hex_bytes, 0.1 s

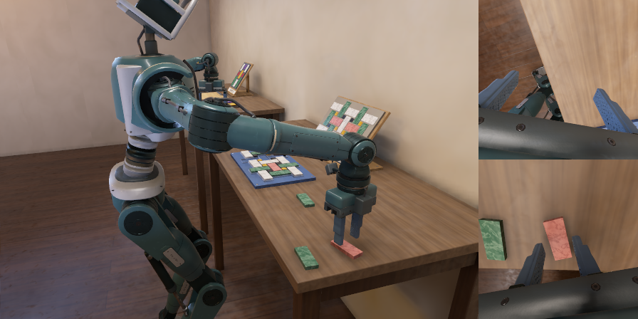R 234 446 659, 0 100 0, 86 0 50, 41. L -132 333 1561, 0 100 0, 97 0 -24, 110. Base. Camera 485, -1 36 93, 100 3 0

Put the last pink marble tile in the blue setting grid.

8018008007F97EA7EBA0F800800800800800800000800800800
